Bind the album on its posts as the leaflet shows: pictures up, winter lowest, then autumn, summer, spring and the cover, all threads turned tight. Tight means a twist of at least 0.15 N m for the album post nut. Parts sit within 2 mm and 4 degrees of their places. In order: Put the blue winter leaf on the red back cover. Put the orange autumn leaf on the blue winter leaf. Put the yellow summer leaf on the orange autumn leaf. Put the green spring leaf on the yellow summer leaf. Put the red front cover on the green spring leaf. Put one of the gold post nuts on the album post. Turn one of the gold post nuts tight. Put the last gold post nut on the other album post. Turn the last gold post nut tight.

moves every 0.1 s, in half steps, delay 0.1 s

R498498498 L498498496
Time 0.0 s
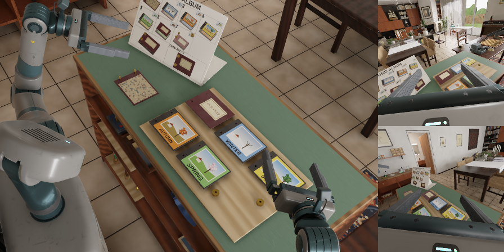C552 R571712384502528596595529490128e559744253 L459699486593534509510500401128e365754477

B500500506
B500500521
R498498498 L498498498 B500500539
B500500551
B500500554
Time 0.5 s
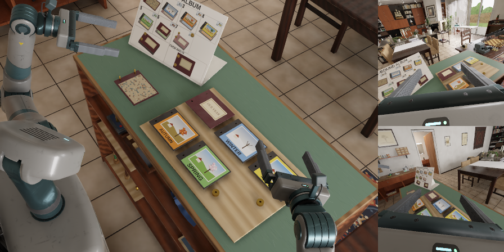C552 R567712396494528596596529497128e563744261 L447699488592534517518500402128e357754473

B500500549
B500500534
B500500516
hold
hold
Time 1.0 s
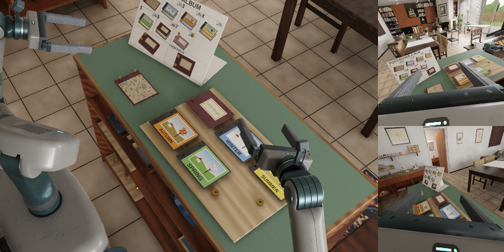C552 R557712413483529594595529509128e572744282 L427699490590534528530499404128e337754463

hold
hold
hold
L500498496
L504500498500502500500
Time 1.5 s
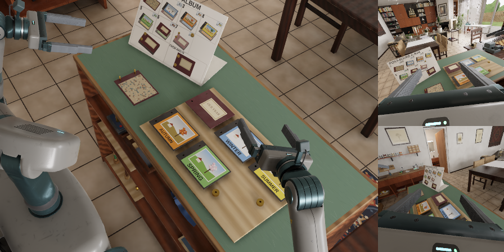C552 R557712413483528594595529509128e572744282 L427699490590534528530500404128e337754462

L508502498
L510504500498504500500e510504506
L514506502496506498500e514508506
L518508503496510498500e518510507
L524512503496512498500e518512507
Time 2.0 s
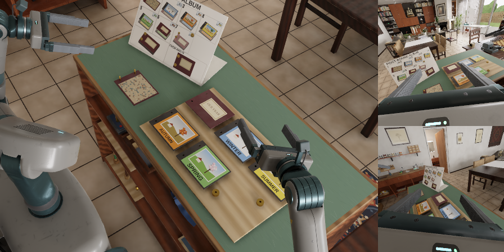C552 R557712413483528594595529509128e572744282 L429700491591534525527498404128e338755463

L528514503496512498500e522512509
R500498496 L534516505494514498500e526512511
L540518505494514498500e530514513
L546520505494516498500e534514515
L550524503494518498500e538516515
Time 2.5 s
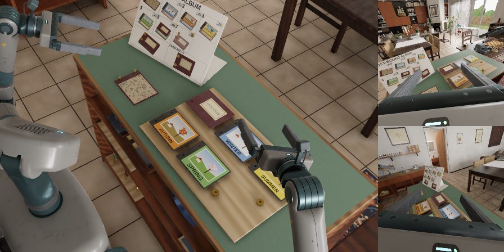C552 R558712413483528594595529509128e572744282 L436704492593534514517494402128e343758465

L556526502492522498500e543516517
L562526500492522496500e547516519
L568528500492524496500e551516521
L574528498492524496500e555516520
L580530494494526496500e559514520
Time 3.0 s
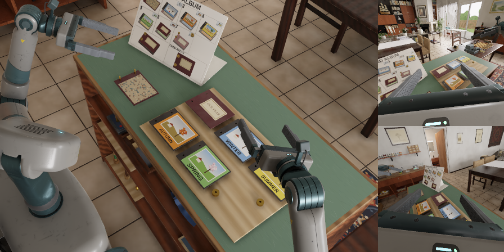C552 R558712413483528594595529509128e572744282 L449710493594533497501488401128e352761468

L586530489494526496500e563512522
L592532485494528498500e565508524
L597532481494528498500e569506524
L601532477494530498500
L605532471496530498500
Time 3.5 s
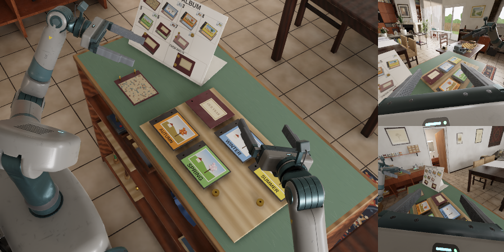C552 R558712413483528594595529509128e572744282 L468717491592531477481483403128e364763473

L607532467498530498500e579498526
L609534463498530498500e579494524
L611534459500530500500e579490524
L611534453500530500500e581484524
L611536449502528502500e583480524
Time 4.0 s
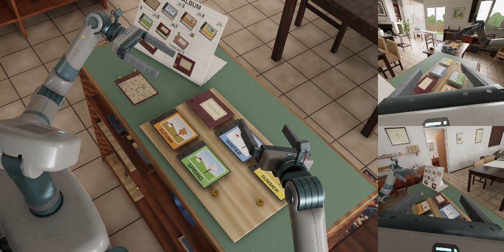C552 R558712413483528594595529509128e572744282 L490724484585530456460482410128e380762478

L606538445504528504500e581476522
L604540443506526504500e583474520
L600540443506526504500e581468520
L596542443508524504500e581466518
L590544443510524506500e579460518
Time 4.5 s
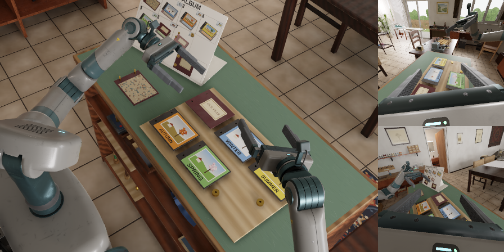C552 R558712413483528594595529509128e572744282 L513733473573533440442483420128e397757483

L584546446512522508500e576456516
L579548448512522508500e574452514
L573548454514520508500e570450512
L565548458516518508500e566448510
L559548466518516507500e562448508
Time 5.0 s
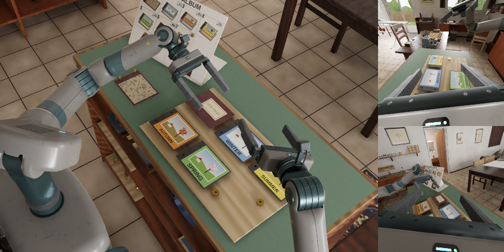C552 R558712413483528594595529509128e572744282 L530743462560542432430485430128e412748486

L551548472518514507500e560444508
L545548479518514509500e558446504
L540548487520512509500e554448502
L534546493520510507500e550448503
L530542499520508507500e546450501
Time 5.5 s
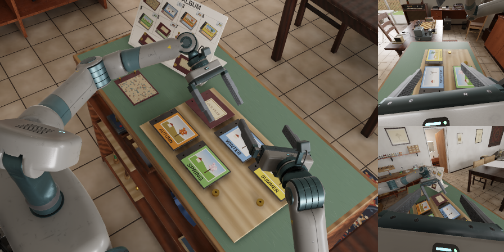C552 R558712413483528594595529509128e572744281 L541753458550554432424490436128e424737488

L524538505520508507500e542446501
L518534511520508507500e540448499
L516532514520506507500e536454497
L513528518518506505500e534456497
L509524520518504505500e528460497
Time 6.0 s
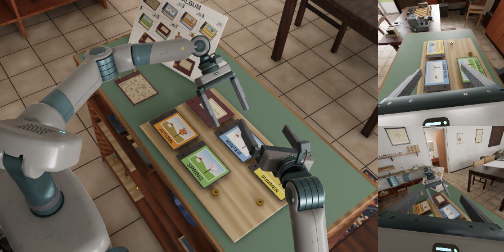C552 R558712413483528594595529509128e572744282 L546762459543565438421494439128e432727488

L507522522516504506500e528464495
L505518522516502504500e524466497
L505514520514502504500e524470495
L503510520512502504500e518478493
L500508516510502502500e518482495
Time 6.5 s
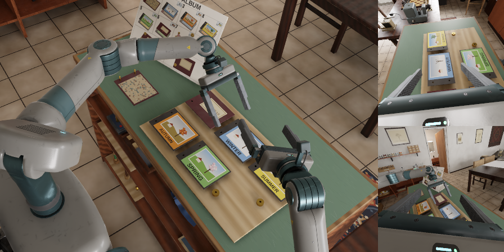C552 R558712413483528594595529509128e572744282 L547766464539573444419498441128e436719488

L498506514508502502500e514486496
L498504510506500502500e512492496
Le508496496
hold
hold
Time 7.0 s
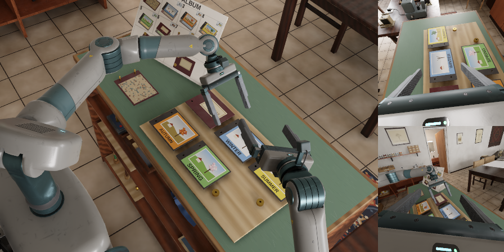C552 R558712413483528594595529509128e572744281 L548767466538576447419500442128e438716487

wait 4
L496496498
hold
hold
hold
L502512492
L508530484
L515550476
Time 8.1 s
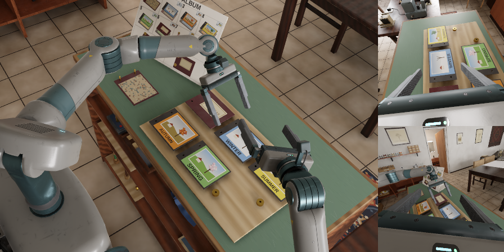C552 R558712413483528594595529509128e572744281 L548768466538576447419500441128e437716487

L519564469
L521568467
L519568469502502498500
L513556476
L510544484
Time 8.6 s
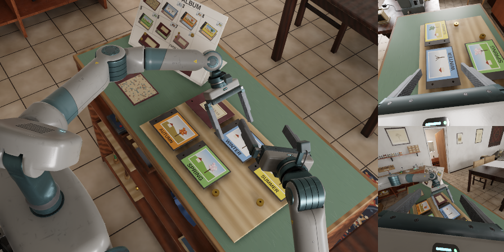C552 R558712413483528594595529509128e572744281 L552781460538576447418500442128e441723485

L504528490
hold
L500506496
hold
L498500498500500500483
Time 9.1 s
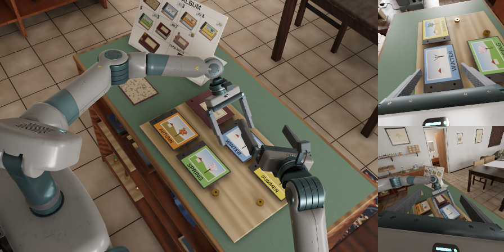C552 R558712413483528594595529509128e572744281 L553786458538576447418501442128e443726483

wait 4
L498496500500500500490
hold
hold
hold
R504488494500502500500 L498480498
R512474488500504500500 L494458500
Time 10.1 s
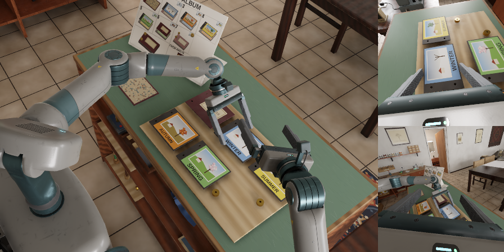C552 R558712413483528594595529509128e572744281 L553786459538576447418500442119e443726483

R525450477500506500500 L474434515e480460517
R535430467500510500500 L449422534e457458525
R541418463500512500500 L418432554e429462534
R541418463500512500500 L396454567
R535434471500510500500 L384480575
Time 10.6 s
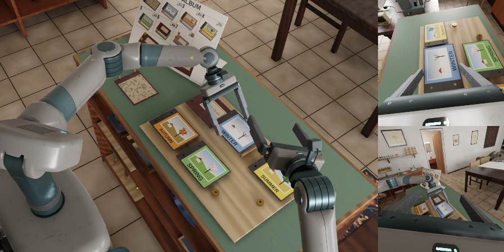C552 R563702408487528595596529504128e573738279 L547775463538576448419501442119e436720488

R527448477 L382492579
R516466486500504498500 L382498579
R508480492 L382500579
R502490496 L380500578500502500500
L380500580
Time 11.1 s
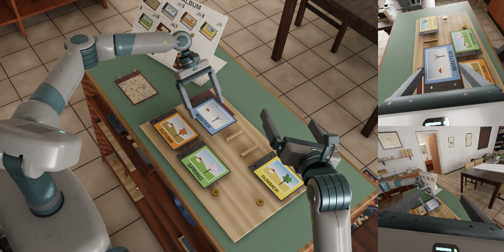C552 R569692404492529595596529500128e575731277 L523773479538576448418501442119e414719493

L382498579
L382500579e424494502
L382500577e428490500
L380500578
L382500577
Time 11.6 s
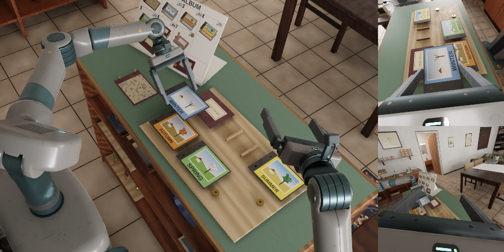C552 R569692404492529596596528500128e575731278 L499773496538576447418501443119e396718495

L382500577500502500500
L382500579
L382500577
L382500577
L384504575
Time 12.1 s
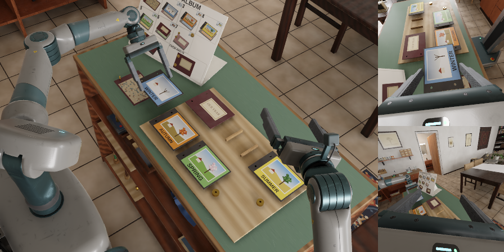C552 R569692404492529595596528500128e575731278 L474774513538576447418501443119e384717494

L392516571
R500498496 L406526563
L433536542
L463540523
L484534506e514508502
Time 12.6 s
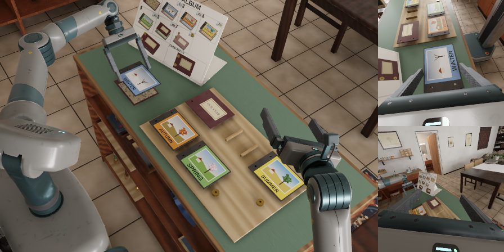C552 R569692404492529595596528499128e575731278 L453777528538575447418501443119e380718493

L496520500
L498508498
hold
hold
hold
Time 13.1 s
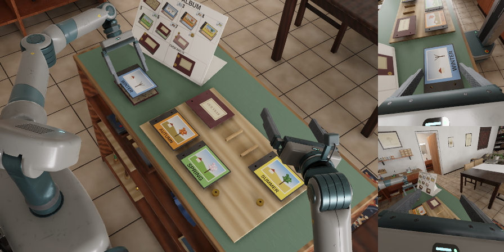C552 R569692404492529595596528500128e575731278 L451782529538576447418501443119e381719493

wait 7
R498498494 L502496496
hold
hold
L500496496
hold
R500498496
hold
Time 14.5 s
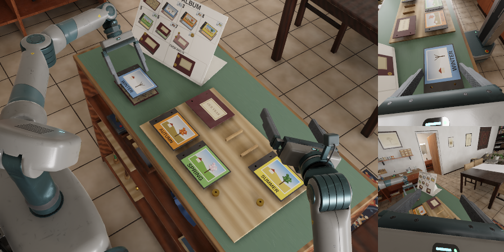C552 R569692404492529595596528500128e575731277 L452782529538576447418501443119e381719493

L500498496
L500500496
L502500494
hold
L500498496
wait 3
L500498496
hold
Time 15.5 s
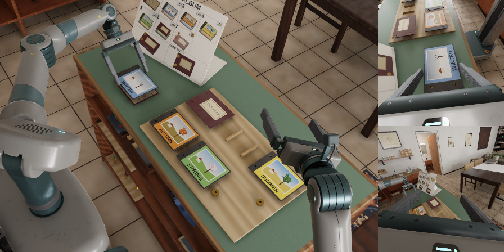C552 R569692404492529595596528499128e575731277 L452783529538576447418501443119e380719493

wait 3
L500498498
L500500498
L500504498
L500506496
L500508496
L500510496
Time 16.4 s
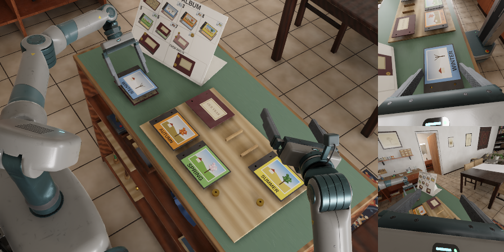C552 R569692404492529595596528499128e575731277 L452784529538576447418501443119e381720493

L500510496
L500510496
L500510496
L500510498
L500510498
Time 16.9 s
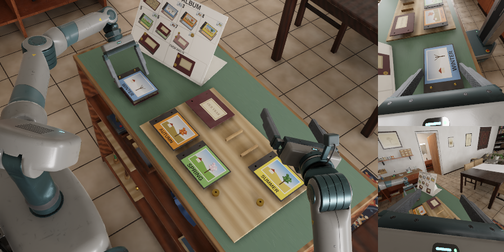C552 R569692404492529595596528499128e575731277 L452787528538576447418501443119e381721493

L500510498
L500510496
L500510496
hold
L498504498502500500510
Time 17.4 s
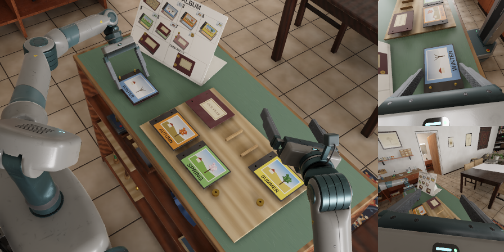C552 R569692404492529595596528500128e575731277 L452790528538576447418501443119e382722493

hold
hold
L500498496500500500500
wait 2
L500480498
L500460496
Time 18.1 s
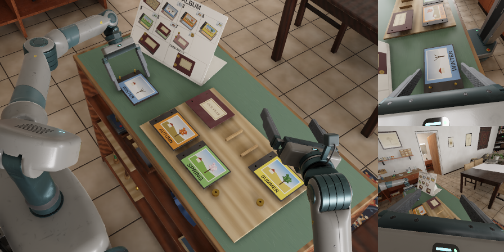C552 R569692404492529595596528499128e575731277 L452790528538576447418501443128e382723493

L509430482
L523414461502500502500
L542420435
L559444412502498502500
L571472396502498502500
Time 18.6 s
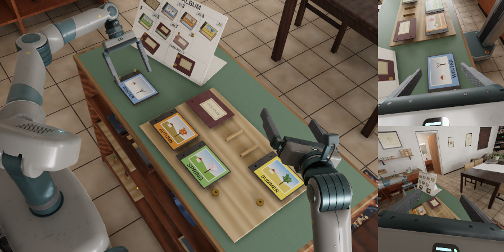C552 R569692404492529595596528500128e575731277 L455778524537577448418501443128e377718493

L577490388502498502500e488492498
L577502386
L577504384500500502500
L577506384500500502500
L575506388502500502500
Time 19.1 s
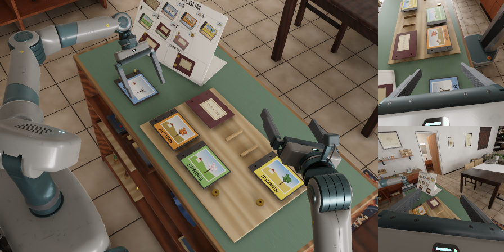C552 R569692404492529595596528500128e575731277 L470776502536579450418501442128e373716492

L565506400
L556504414
L542502435e526500505
L529502455
L517500473
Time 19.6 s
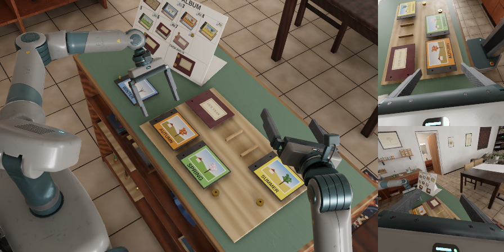C552 R569692404492529595596528500128e575731277 L484777483535580451418500442128e378717493

L510500484
hold
hold
hold
hold
hold
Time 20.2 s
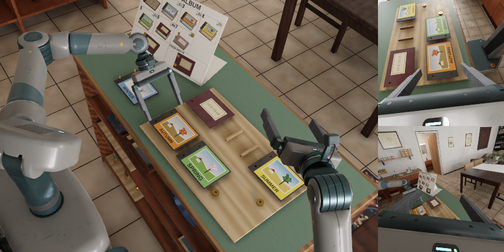C552 R569692404492529596596528500128e575731277 L486778479535579450418500442128e379717493

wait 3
L508504486
L517512473
L527526459
L531536457500498500500
L525538463
L517534475
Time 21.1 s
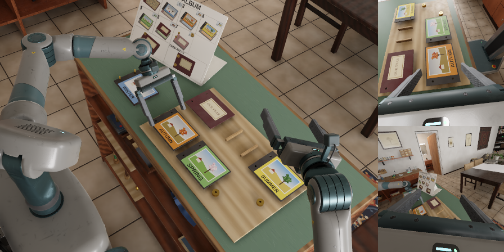C552 R569692404492529595596528499128e575731277 L490781474535579451418500442128e382719493

L508522486500500500500
L502514492
hold
hold
hold
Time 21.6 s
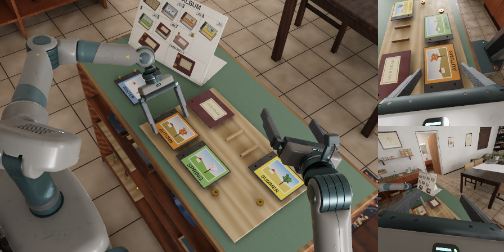C552 R569692404492529595596528500128e575731277 L492786471535579451419500442128e384721493

L498498498500500500483
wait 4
L500498498500500500490
hold
hold
L500480498
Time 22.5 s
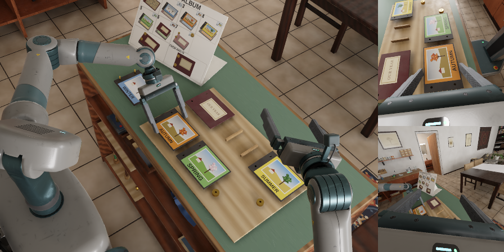C552 R569692403492529596596528500128e575731277 L492787471535579450419500442119e384721493

L496462502
L485436518
L467424541
L448432570
L435454590
